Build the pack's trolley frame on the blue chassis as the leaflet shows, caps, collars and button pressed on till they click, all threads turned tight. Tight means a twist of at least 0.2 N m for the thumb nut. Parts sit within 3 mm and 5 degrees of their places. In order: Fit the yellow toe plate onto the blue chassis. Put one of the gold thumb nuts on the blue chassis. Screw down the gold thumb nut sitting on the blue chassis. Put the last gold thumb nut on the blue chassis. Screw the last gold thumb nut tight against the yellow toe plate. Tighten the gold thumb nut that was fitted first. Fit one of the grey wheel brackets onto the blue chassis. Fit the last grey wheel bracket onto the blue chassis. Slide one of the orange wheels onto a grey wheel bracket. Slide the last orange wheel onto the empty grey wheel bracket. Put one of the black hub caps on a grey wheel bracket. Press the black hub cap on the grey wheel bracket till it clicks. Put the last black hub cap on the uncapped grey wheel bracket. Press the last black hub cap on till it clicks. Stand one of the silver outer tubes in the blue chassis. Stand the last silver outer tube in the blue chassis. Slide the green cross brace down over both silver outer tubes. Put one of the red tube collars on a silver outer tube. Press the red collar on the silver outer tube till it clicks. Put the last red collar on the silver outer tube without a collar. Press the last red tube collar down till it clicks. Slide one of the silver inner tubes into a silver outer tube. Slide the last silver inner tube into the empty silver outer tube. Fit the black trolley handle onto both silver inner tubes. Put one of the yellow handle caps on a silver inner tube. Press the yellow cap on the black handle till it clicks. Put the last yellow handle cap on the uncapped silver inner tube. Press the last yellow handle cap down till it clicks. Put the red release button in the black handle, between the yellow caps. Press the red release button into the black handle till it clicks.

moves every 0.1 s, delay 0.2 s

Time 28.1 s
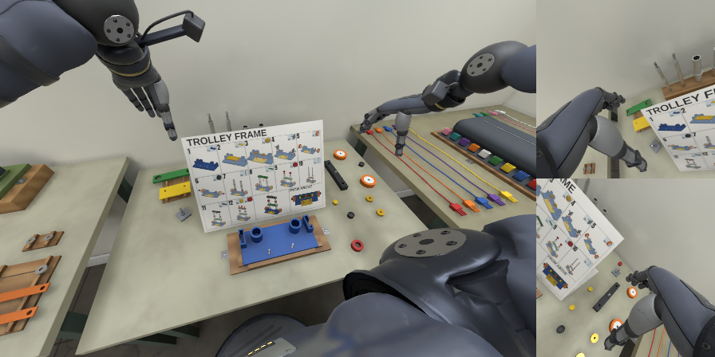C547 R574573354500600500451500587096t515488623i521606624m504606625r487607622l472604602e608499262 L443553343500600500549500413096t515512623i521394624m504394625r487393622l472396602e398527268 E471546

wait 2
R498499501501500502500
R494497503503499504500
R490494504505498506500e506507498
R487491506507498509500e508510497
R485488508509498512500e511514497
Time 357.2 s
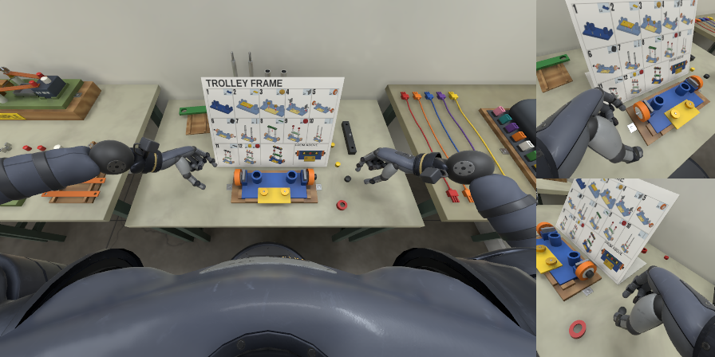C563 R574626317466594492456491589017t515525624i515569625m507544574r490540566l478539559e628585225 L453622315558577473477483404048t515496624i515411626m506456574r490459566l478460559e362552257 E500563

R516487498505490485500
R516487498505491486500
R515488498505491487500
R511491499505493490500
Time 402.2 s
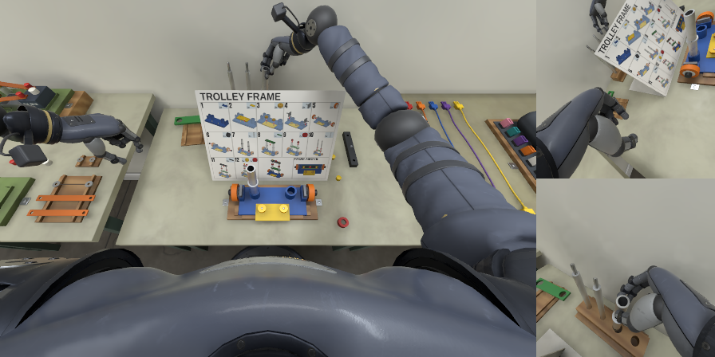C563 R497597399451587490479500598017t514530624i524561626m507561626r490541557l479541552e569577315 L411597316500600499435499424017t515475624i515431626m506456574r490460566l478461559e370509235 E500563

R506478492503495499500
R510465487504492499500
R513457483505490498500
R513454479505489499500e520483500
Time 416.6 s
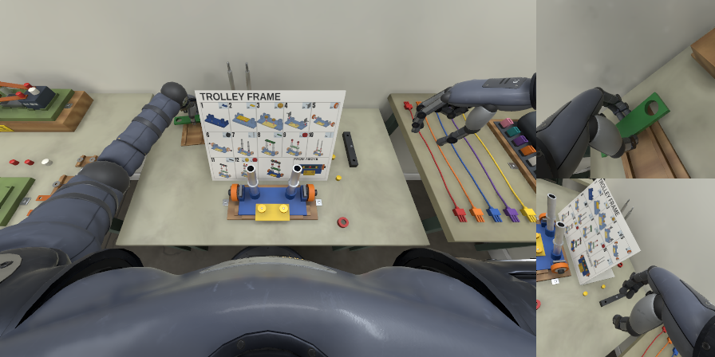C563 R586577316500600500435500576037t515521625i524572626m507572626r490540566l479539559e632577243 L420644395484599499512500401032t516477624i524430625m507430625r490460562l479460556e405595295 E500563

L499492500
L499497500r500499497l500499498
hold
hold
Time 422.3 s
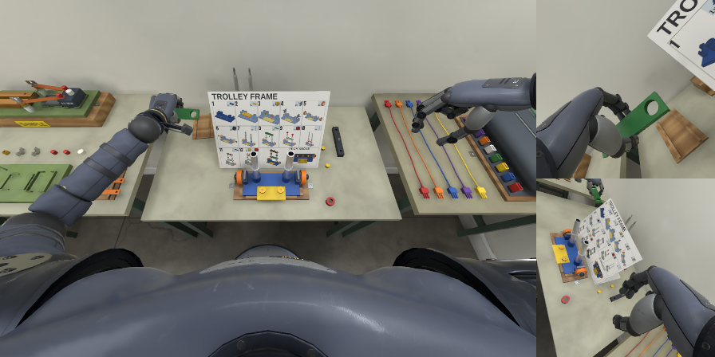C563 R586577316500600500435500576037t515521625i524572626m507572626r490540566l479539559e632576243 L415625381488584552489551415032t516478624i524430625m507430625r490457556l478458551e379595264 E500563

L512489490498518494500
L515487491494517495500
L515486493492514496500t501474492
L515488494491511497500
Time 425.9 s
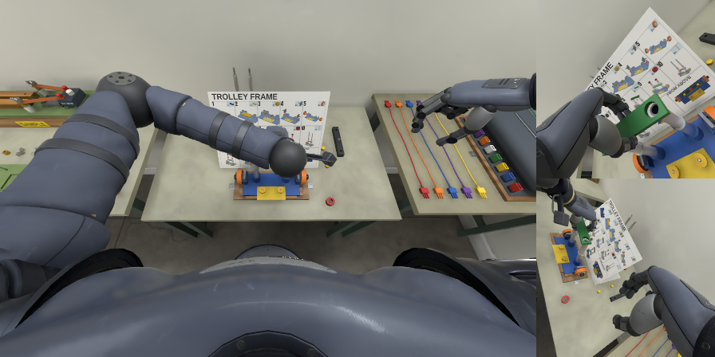C563 R586578316500600500435500576037t515521625i524572626m507572626r490540566l479539559e632577243 L503618332482597518499518402032t514478624i524431625m507430625r490457556l478458551e435560320 E500563

L499502504499500500500
L499502503495500500500
L500503502492500500500
L500504502491500500500
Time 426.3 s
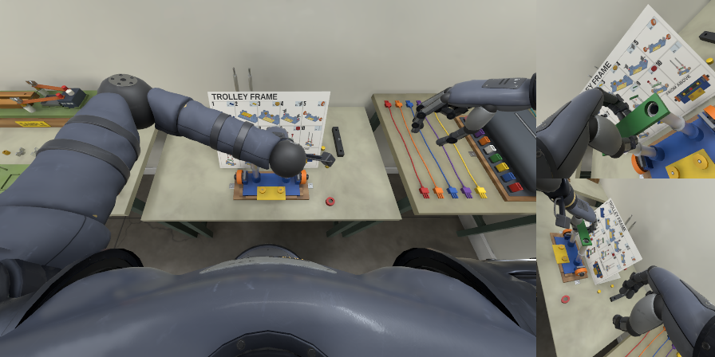C563 R586578316500600500435500576037t515521625i524572626m507572626r490540566l479539559e632577243 L503620333482597518499518402032t515478624i524431625m507430625r490457556l478458551e434561319 E500563

L500505501491500500500
L500505500492500500500
L500506500494500500500e498500500
L499506500
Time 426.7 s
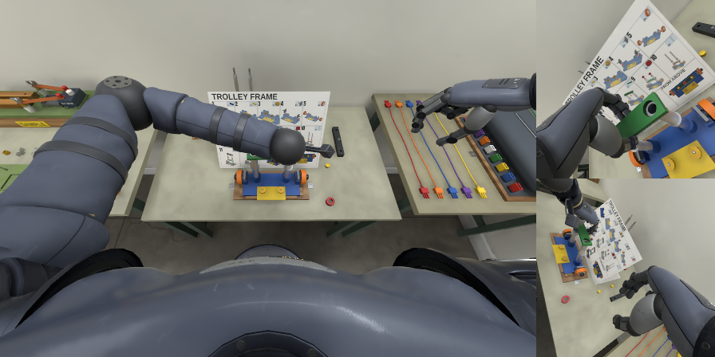C563 R586578316500600500435500576037t515521625i524572626m507572626r490540566l479539559e632577243 L503621334481598505499505400032t515477624i524430625m507430626r490457556l478458551e432562319 E500563

L500505501499500500500t504474493
L500504500
hold
hold
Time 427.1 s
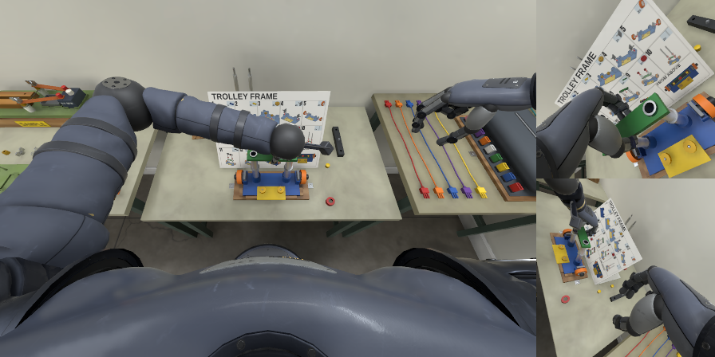C563 R586577316500600500435500576037t515521625i524572626m507572626r490540566l479539559e632576243 L503624334481598500499499400032t515477624i524430625m507430626r490457556l478458551e432562319 E500563

hold
L500511500
L500522500
L500528500
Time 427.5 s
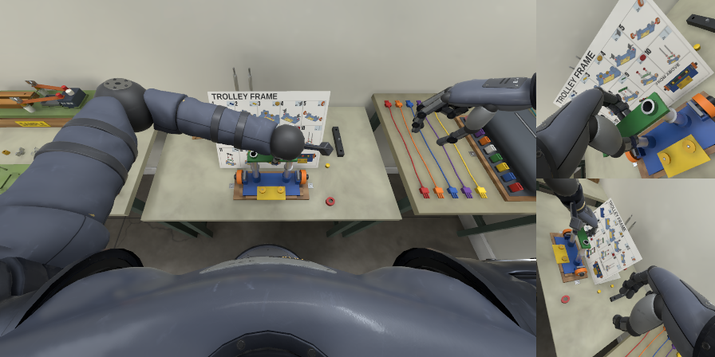C563 R586577316500600500435500576037t515521625i524572626m507572626r490540566l479539559e632576243 L503625334482598500499499400032t516478625i524430625m507430626r490457556l478458551e432563319 E500563

L500527500e503513497
L500522500e503509498
L500515500
L500508499
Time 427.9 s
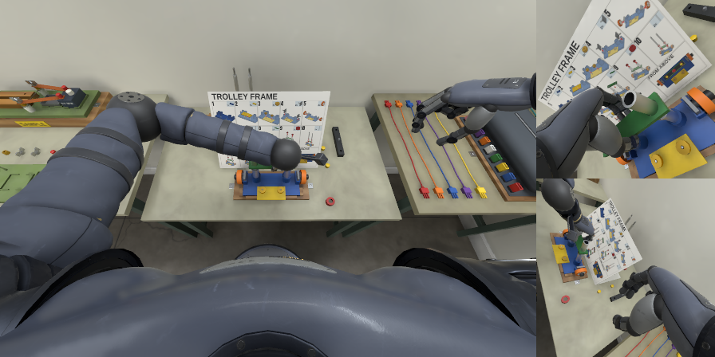C563 R586577316500600500435500576037t515521625i524572626m507572626r490540566l479539559e632577243 L503637334481598499499499400032t516478625i524430625m507430626r490457556l478458551e433569318 E500563

hold
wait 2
Lt501486497i499506499m499507498
Lt499500500i500501500m500501500
L500499500500501500500t500501500i500499500m500499500
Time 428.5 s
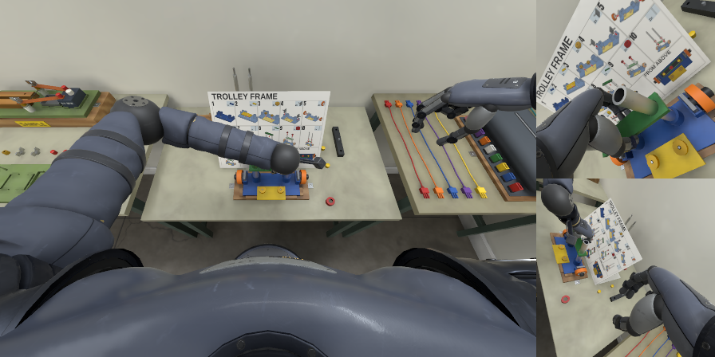C563 R586577316500600500435500576037t515521625i524572626m507572626r490540566l479539559e632576243 L503639333481598499499499400032t516478625i524430625m507430626r490457556l478458551e434571317 E500563

Lt500502500i500497500m500497500
L499500500500501500500t500503500i500496500m500496500
L499498500t500507500i500492500m500491500r500501502l500501501
L501490500r500503504l501502505
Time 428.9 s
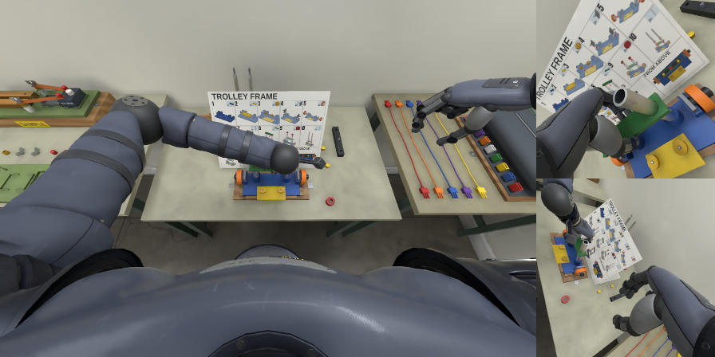C563 R586577316500600500435500576037t515521625i524572626m507572626r490540566l479539559e632576243 L503639334481598500498499400037t516480625i524428625m507429626r490457556l478458551e433570317 E500563

L503481500500499500500t499504499i500496500m500495499r500501505l500501503
L503477500t499501499r500501503l501502505
L503479500500499500500t499499500r500500502l500500503
L501488500r500500502
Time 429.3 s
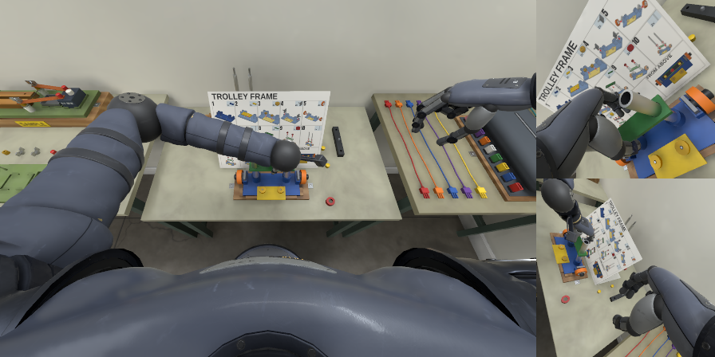C563 R586577316500600500435500576037t515521625i524572626m507572626r490540566l479539559e632576243 L503636334481598500498499400050t516486625i524421625m507421626r490459559l478459554e433569318 E500563

Lr500500502l500500502
Lr500500502
L500500500r500500502
Lr500500502l501500501
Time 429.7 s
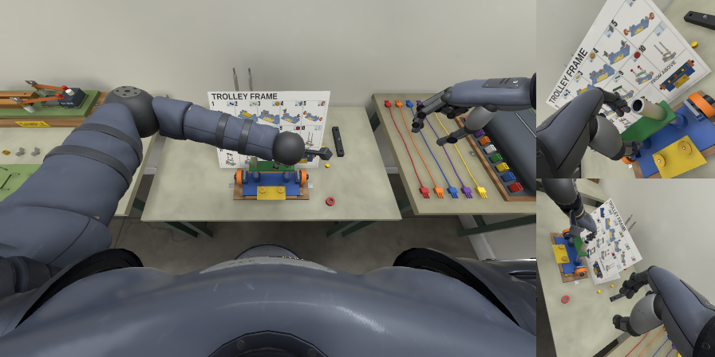C563 R586577316500600500435500576037t515521625i524572626m507572626r490540566l479539559e632576243 L504629334482598500499499400050t515486625i524421625m507420625r490459563l478460558e433566318 E500563

Rt500497501i499505501m499496498 Lr500500502
Rt500487502i497516502m498483486
Rt500476500i495526500m499473469 Lr500501501l500501501
Rt500472497i494527497m500476460 Lr500501501
Rt501479497i494518496m501489468
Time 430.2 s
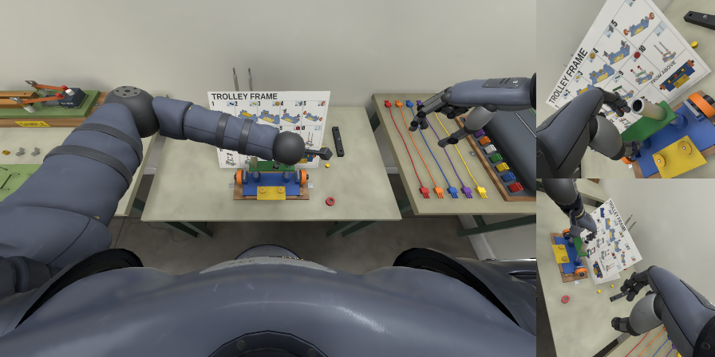C563 R586577316500600500435500576044t515513626i522583628m505561617r490540566l479539559e632576243 L504629334481598499499499400050t515486625i524421625m507420625r490459565l479460559e433566318 E500563

Rm501498480
Rm501500491
Rt500499500m500500495
hold
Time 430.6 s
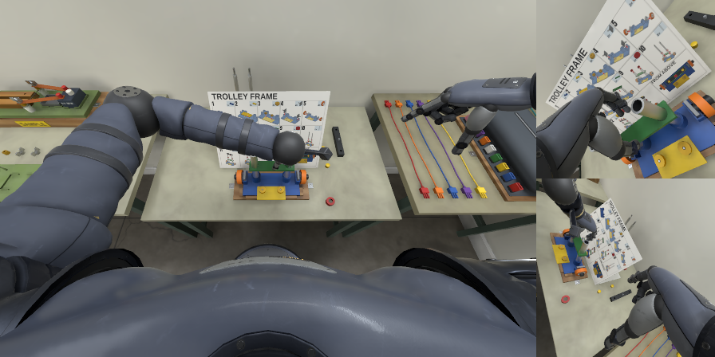C563 R586577316500600500435500576071t515488623i516606624m506544578r490540566l479539559e632576243 L504629334481598499499499400050t515486625i524421625m507420625r490460566l478461560e433566318 E500563

R498505501500499500500t500512502i500488502 L498495501e498494501
R494517502499496501500i500483502 L493484504499502499500e489487501
R490529503498493502500t500514501i500485501 L485473507497505498500e475480500
R487539503498492502500i500489500 L475466509496507497500e460478496
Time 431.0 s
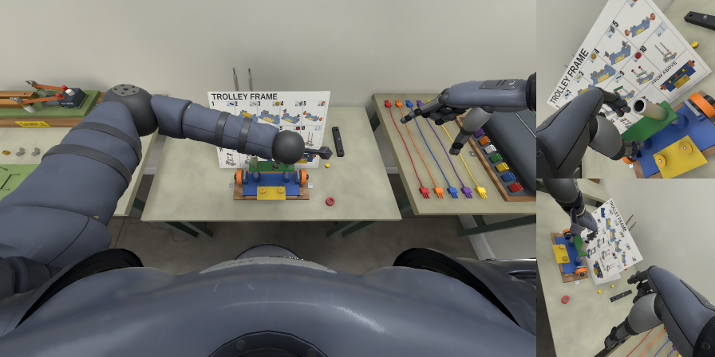C563 R586578316500600500435500576069t515489623i515603624m506543575r490540566l479539559e632577243 L504629334481598499499499400050t515486625i524421625m507420625r490460566l478461560e433565318 E500563

R486545502499491501500i500489500 L465468509496509496500e448477490
R485547500499490501500i500490500 L457477508496512495500
R485547498500490500500t500501498i500496500 L452488505496514495500
R485547496501491500500t500508500i500498500 L449498502496514496500
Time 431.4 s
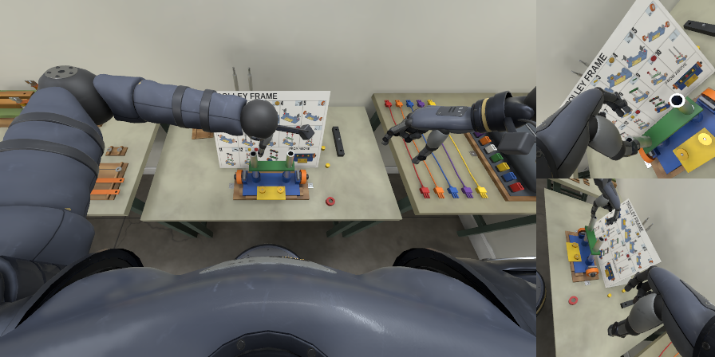C563 R580596317497600497425500566044t515504626i515582626m506543575r490540566l479539559e629584241 L492614337486599496486494401050t515486625i524421625m507420625r490460566l478461560e417555316 E500563

R485547495501491500500t500511500 L449507499497514496500e441497459
R486547495501490499500t500501500i500496500 L450512496498514496500
R486547495501490499500t500504500i500492499m500500498r500500498l500500499 L451515494499514496500
R485547494502490500500t500503500i499500500m501500500r499500500l501500500 L452517492499513496500
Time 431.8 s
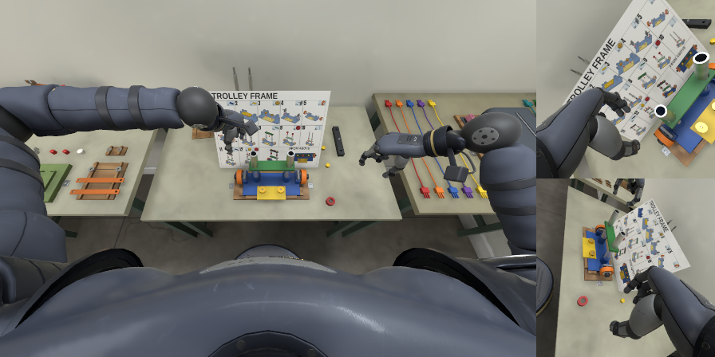C563 R574615316497600497417500556036t515510625i515579626m506543575r490540566l479539559e624593237 L473614338491599493468491406050t515486625i524421625m507420625r490460566l478461560e390553302 E500563

R484546494502490500500t500503500r500500501l500500501 L452518490499511497500
R484546494502490499500t500503499m500500501r500500501l500500501 L453518488500510497500
R484546495501490499500 L454518486500509497500
R484546495501490500500t500501500e483517500 L455518484501508497500
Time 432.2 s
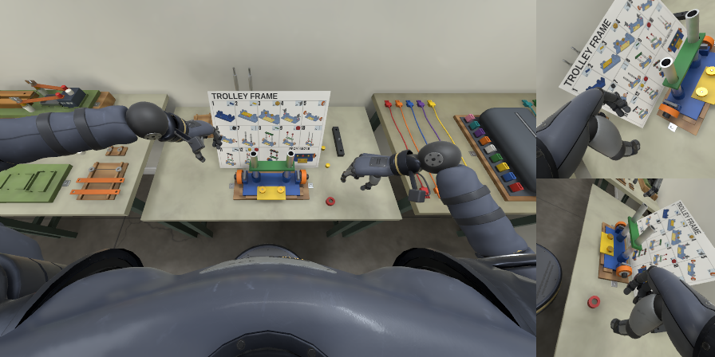C563 R567638313499600499409499541032t515514625i515577626m507543574r490540566l479539560e619600234 L449622334496600493448492415050t515486625i524421625m507420625r490460566l478461560e372554280 E500563

R486540496501492500500e484516500 L456518481501507497500
R489531496500494499500 L456517479502506498500
R493520497500496499500 L457516478502504499500
L459515477503503500500
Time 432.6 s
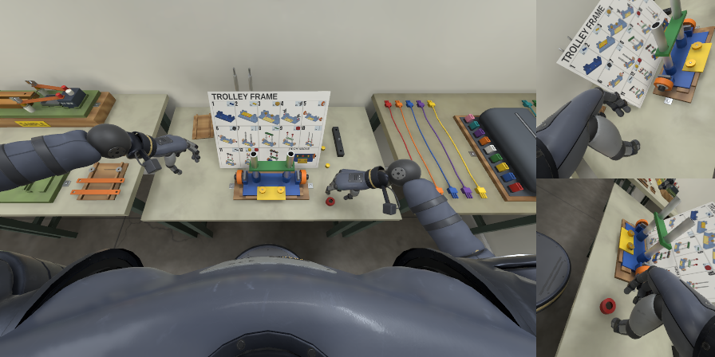C563 R560657311500600500404500528031t515515625i515578626m506543574r490540566l479539560e613607234 L430630327500600495438496421050t515486625i524421625m507420625r490460566l478461560e363553259 E500563

R500501500 L465513479
L475510483502501501500
L485506490
L494503496
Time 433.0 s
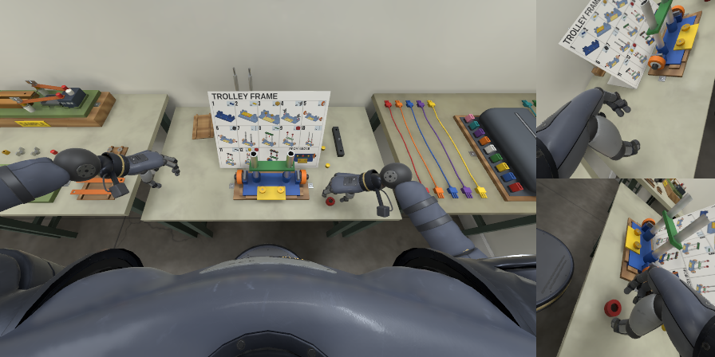C563 R559660311500600500403500526031t515515625i515578626m506543574r490540566l479539560e611608235 L413636317500600499436499423050t515486625i524421625m507420625r490460566l478461560e360551242 E500563

L499501500500500500500
hold
hold
R500509500
R501518500
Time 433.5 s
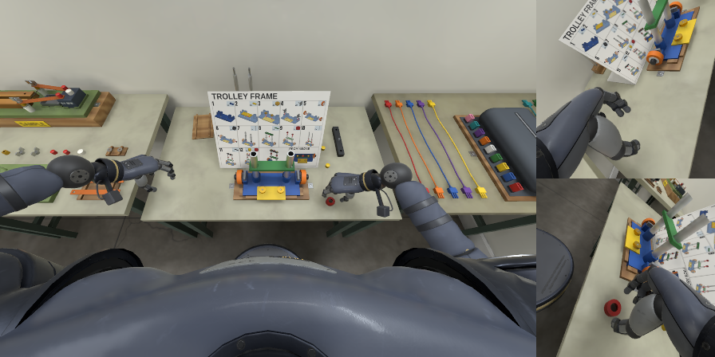C563 R559660311500600500403500526031t515515625i515578626m506543574r490540566l479539560e611608234 L411637316500600500435500424050t515486625i524421625m507420625r490460566l478461560e360550239 E500563

R500521500
R500519500
R500511500
R500503500501500501500
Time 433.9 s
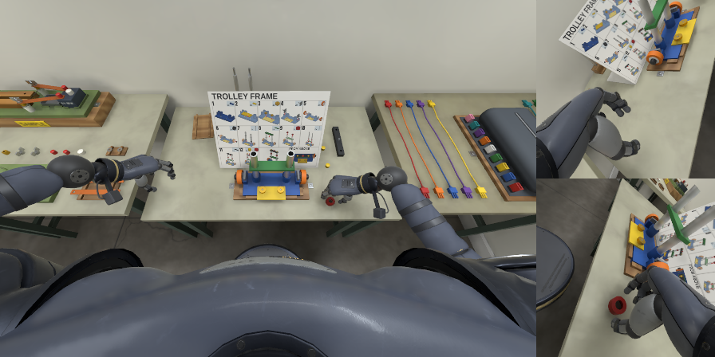C563 R559666311500600500403500526031t515515625i515578626m506543574r490540566l479539560e609610234 L411637316500600500435500424050t515486625i524421625m507420625r490460566l478461560e360550239 E500563

hold
R500500500500500500500
Rt500504500i501495500
Rt500505500i501494500
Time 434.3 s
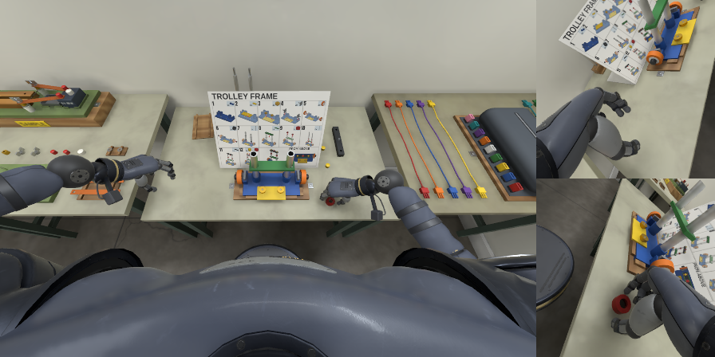C563 R559669311499600500403499526031t515515625i515578626m506543574r490540566l479539560e609611234 L411637316500600500435500424050t515486625i524421625m507420625r490460566l478461560e360550239 E500563

Ri500494500
Rt500505500i500494500
Rt500504500i500494500
Rt500505500i500494500
Rt500505500i500493500
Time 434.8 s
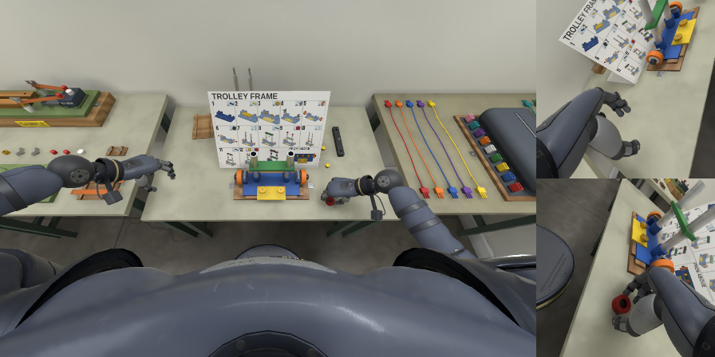C563 R559669311500600500403499526023t515520625i515572626m506543574r490540566l479539560e609611234 L411637316500600500435500424050t515486625i524421625m507420625r490460566l478461560e360550239 E500563

Rt500505500i500493500
Rt500504499i501494498
Rt500509498i501489497m500500497r500500498l500501498
Rt501515496i502485495r500500497l501500497
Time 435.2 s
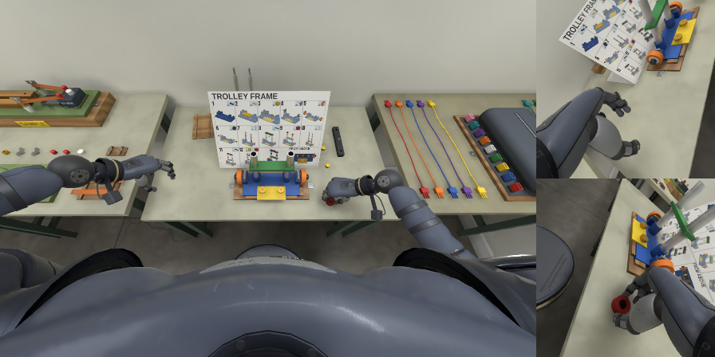C563 R559669311499600500403499526017t515523625i515568627m506543574r490540566l479539560e609611234 L411637316500600500435500424050t515486625i524421625m507420625r490460566l478461560e360550239 E500563

Rt501516496m500500497r500500497l501501497
R500499500t501517496i502485496m500500497r500500497l501501497
R500494500m500500497r500500497
R500488500t501516496m500500497r500500497l500500498
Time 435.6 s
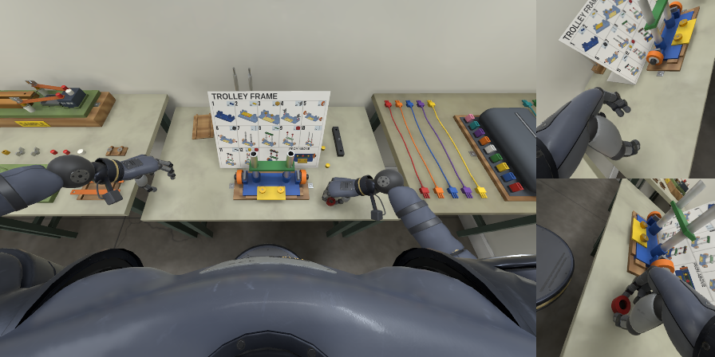C563 R559669311500600500403500526016t515524625i515566625m506544572r490540564l479539557e609611234 L411637316500600500435500424050t515486625i524421625m507420625r490460566l478461560e360550239 E500563

R500486500m500500497r500500497l500500498
R500487500
R500492500m500500497r500501497l500501498
hold
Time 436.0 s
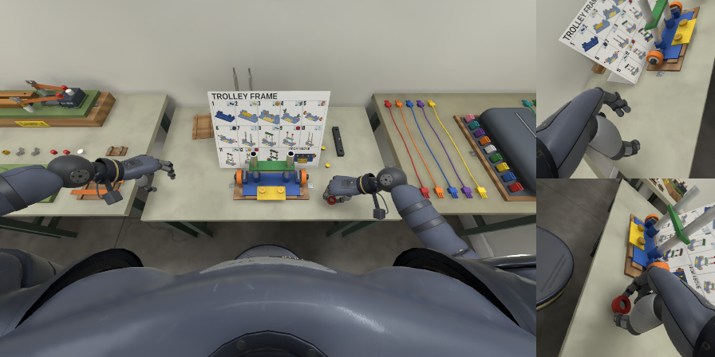C563 R559666311500600500403499526016t515525624i515566626m506544568r490540561l479540555e610609234 L411637316500600500435500424050t515486625i524421625m507420625r490460566l478461560e360550239 E500563

Rt502515496m500500497l500501498
Rm500501498r500501498
R499498500
R495489503
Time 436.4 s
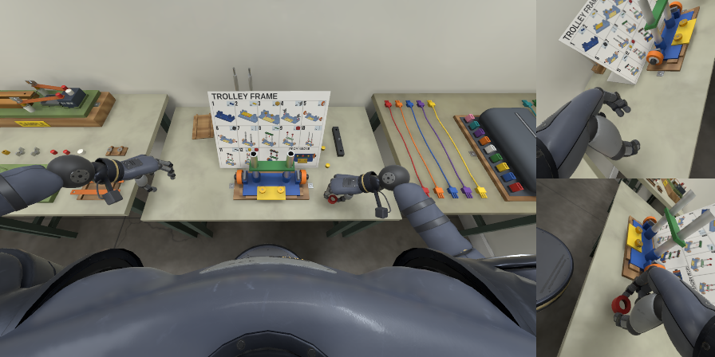C563 R559663311500600500403500526016t515525624i515567626m506544565r490541557l478541552e611609234 L411637316500600500435500424050t515486625i524421625m507420625r490460566l478461560e360550239 E500563

R490478506m500501499r499502499
R484468509e498502514
R480461510e496503519
R477458511
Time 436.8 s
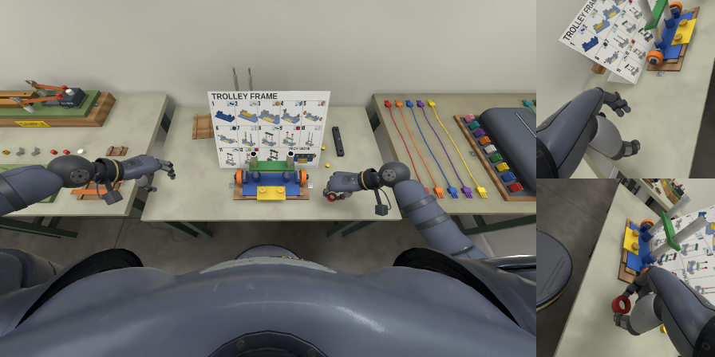C563 R557658312500600500403499526016t515525624i515567626m506545563r490542556l478541551e611609236 L411637316500600500435500424050t515486625i524421625m507420625r490460566l478461560e360550239 E500563

R477458511
R477459512500500501500
R476459512
R475460512
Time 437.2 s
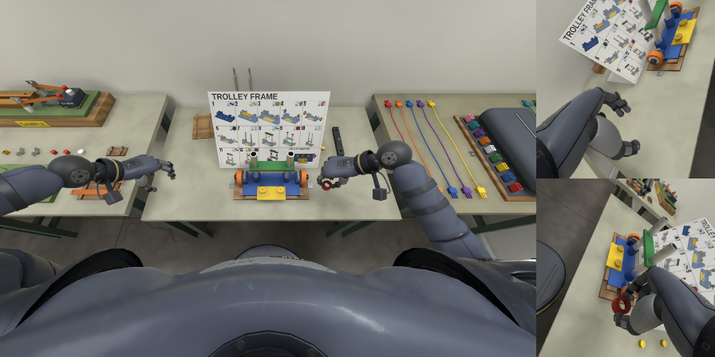C563 R549643316500600500403500526016t515525624i515567626m506545563r490543556l478541551e609610246 L411637316500600500435500424050t515486625i524421625m507420625r490460566l478461560e360550239 E500563

R474461513
R471464515e477501543
R468469517499499501500
R464481519
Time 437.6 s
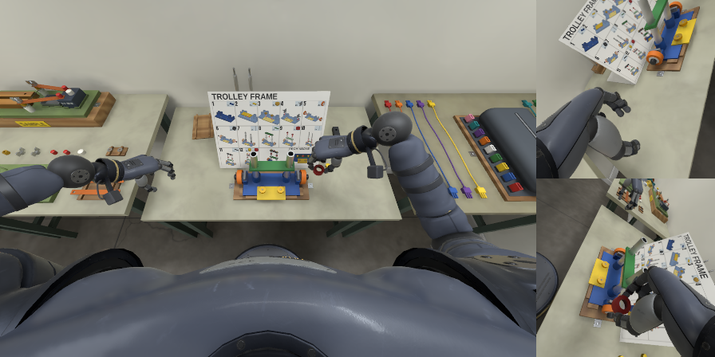C563 R537623322499600500403499526016t515525624i515567626m506545563r490543556l478541551e604610263 L411637316500600500435500424050t515486625i524421625m507420625r490460566l478461560e360550239 E500563

R463492520
R470502517
R480508512500501500500
R491507506
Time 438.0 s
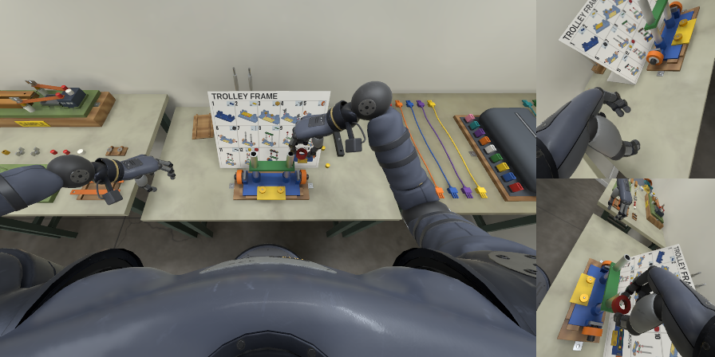C563 R522614330499600499403499525016t515525624i515567626m506545563r490543556l478541551e592609280 L411637316500600500435500424050t515486625i524421625m507420625r490460566l478461560e360550239 E500563

hold
hold
hold
hold
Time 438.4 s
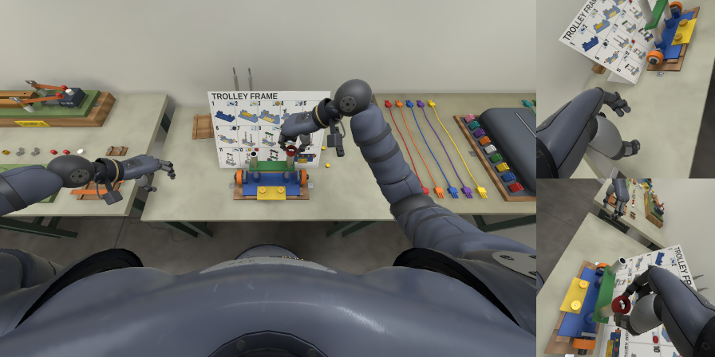C563 R516616334499600499403499526016t515525624i515567626m506545563r490543556l478541551e587610283 L411637316500600500435500424050t515486625i524421625m507420625r490460566l478461560e360550239 E500563

R500502500
R501504500
hold
R501502500
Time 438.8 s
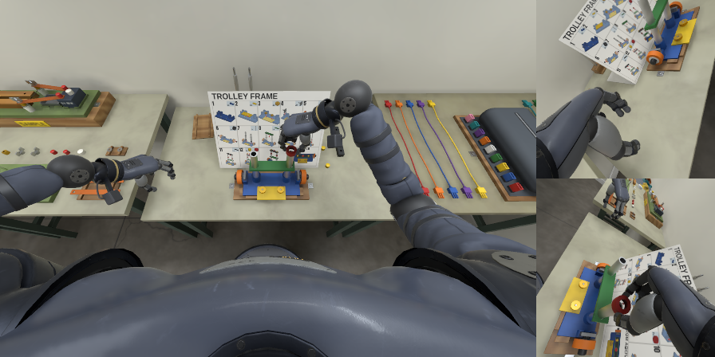C563 R516617334499600499403499526016t515525624i515567626m506545563r490543556l478541551e587610282 L411637316500600500435500424050t515486625i524421625m507420625r490460566l478461560e360550239 E500563

R500503500
R500505500
R500506500
R500506500
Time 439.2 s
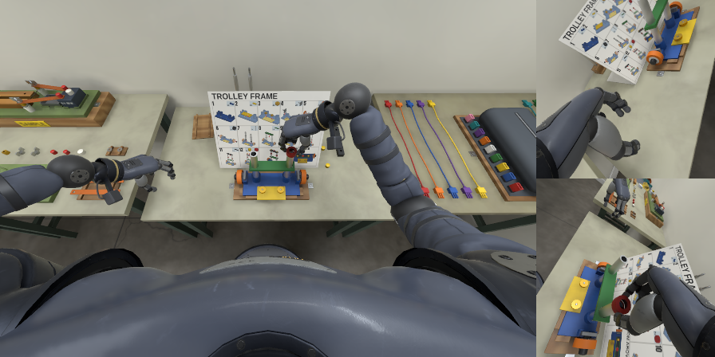C563 R516618334499600499403499526016t515525624i515567626m506545563r490543556l478541551e588610281 L411637316500600500435500424050t515486625i524421625m507420625r490460566l478461560e360550239 E500563

R500505500
hold
hold
Rt502514497i502486496
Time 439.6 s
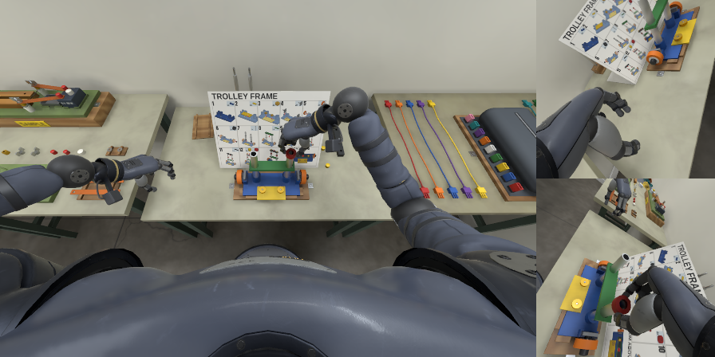C563 R516621334499600499403499526016t515525624i515567626m506545563r490543556l478541551e588611280 L411637316500600500435500424050t515486625i524421625m507420625r490460566l478461560e360550239 E500563

Rt501506499i501493499
Rt500499500i500501500
Rt500498500i500502500
Rt500497500i500503500
Rt500497500i500503500
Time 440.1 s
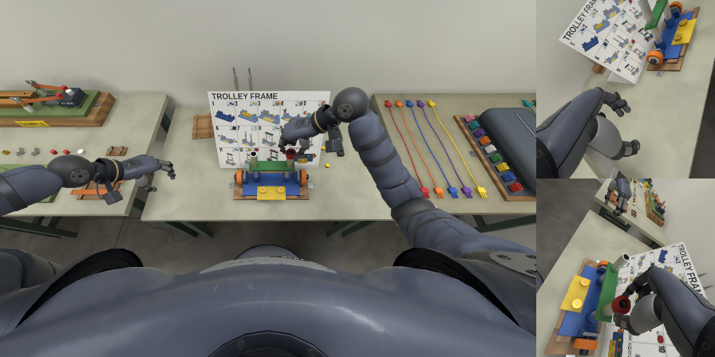C563 R516621334499600499403499526018t515524624i515567626m506545563r490543556l478541551e588611280 L411637316500600500435500424050t515486625i524421625m507420625r490460566l478461560e360550239 E500563

Rt500495500i500506500m500499504r500499502l500499502
Rt500498500m500499506r500498506l500499503
Rr500499504
Rm500500506r500497504l501498504
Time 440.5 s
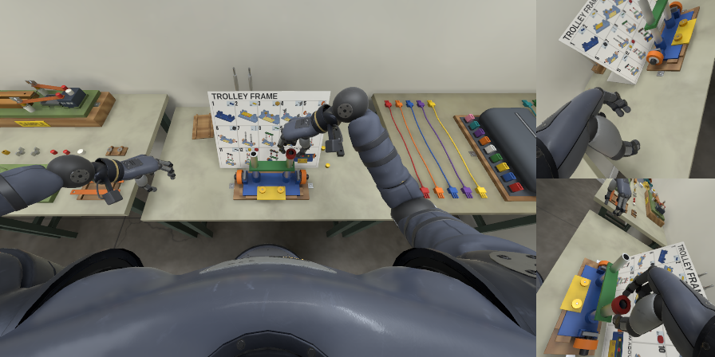C563 R516621334499600499403499526023t515520624i515572626m506545563r490543556l478541552e588611280 L411637316500600500435500424050t515486625i524421625m507420625r490460566l478461560e360550239 E500563

Rm500500505r500498504
R501494499i500499500m500499505l501499503
R501486499t500502500i500496500r500500504l500500503
R501487500t500510500i500488500r500501503
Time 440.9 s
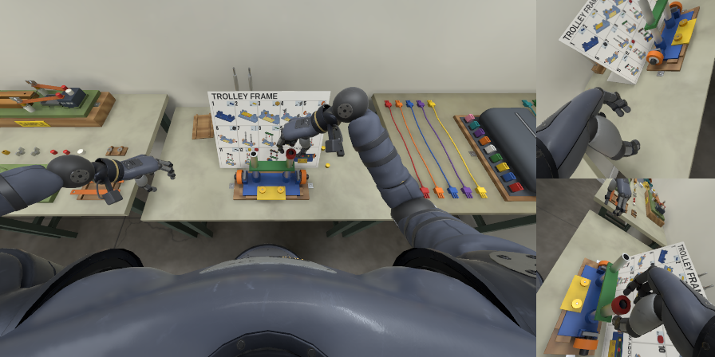C563 R516621334499600499403499526026t515519624i515575626m506544571r490540562l478539556e588611280 L411637316500600500435500424050t515486625i524421625m507420625r490460566l478461560e360550239 E500563

Rt500512500i501487500
R500499500t500511500i500492499
Rt500501500i500495499
Rt500504499i501491498m500500499r500500498l501500499
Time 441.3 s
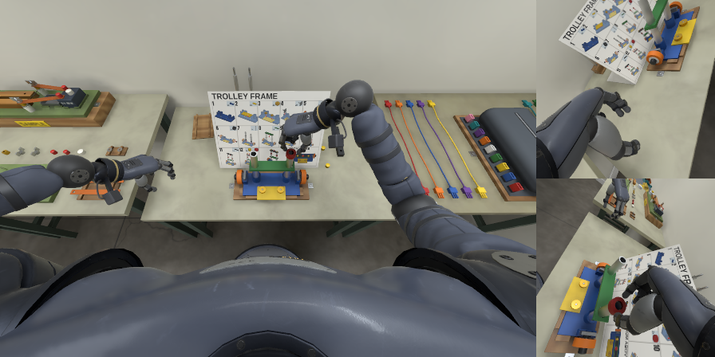C563 R517617334499600499403499526013t515527625i515566626m506543574r490540566l478539559e588610282 L411637316500600500435500424050t515486625i524421625m507420625r490460566l478461560e360550239 E500563

Rt500500499i500499500m500500501r500500499l501500500
Rt500506499i500497499m500500499
Rt500499501i500503501m500500501r500500501l500500501
R500502500t500503499i500496499m500500499r501500500l500501500
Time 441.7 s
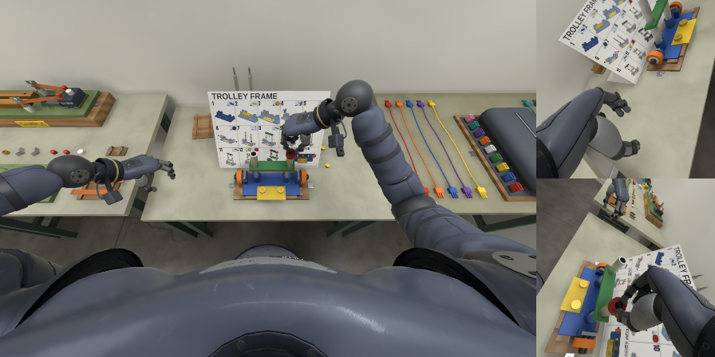C563 R517616334499600499403499526003t515532624i516557625m506543574r490540565l479539559e588610282 L411637316500600500435500424050t515486625i524421625m507420625r490460566l478461560e360550239 E500563

R500506500t500499501i500502501m500500501r500500501l500500501
R500508500
R501509500500500500500
R501513500i499504501
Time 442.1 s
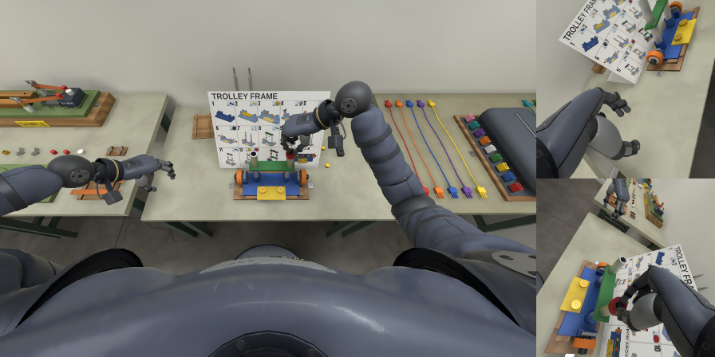C563 R517617334498600499403499526002t515534624i516557625m506543574r490540566l479539559e588610282 L411637316500600500435500424050t515486625i524421625m507420625r490460566l478461560e360550239 E500563

R501516500i499504501
R501517500i499505501
Rt500497501i499505501
Ri499506501
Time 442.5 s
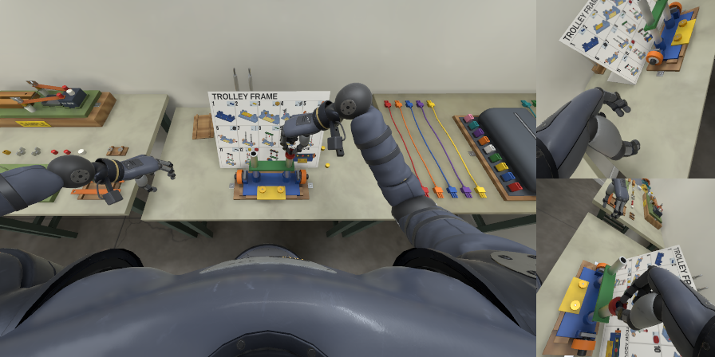C563 R516618334498600501403498526001t515535624i516558625m506543575r490540566l479539560e588610282 L411637316500600500435500424050t515486625i524421625m507420625r490460566l478461560e360550240 E500563

Rt500496501
Rt500493501i499508501
R501509501t500491502i498510502
R501500501t500489502i498511502
R500491501t500489502i498512502e496499504
R500484500t500498500
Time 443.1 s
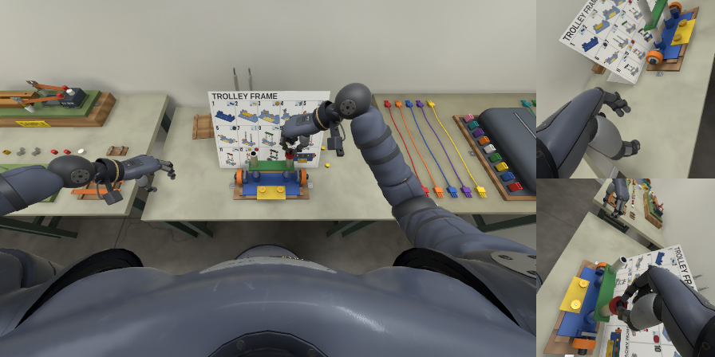C563 R517618334498600500403498526001t515535623i516559624m506543575r490540566l479539560e588610282 L411637316500600500435500424050t515486625i524421625m507420625r490460566l478461560e360550240 E500563

R500485499t500503499i500498499 L500499499
Ri501494499
hold
hold
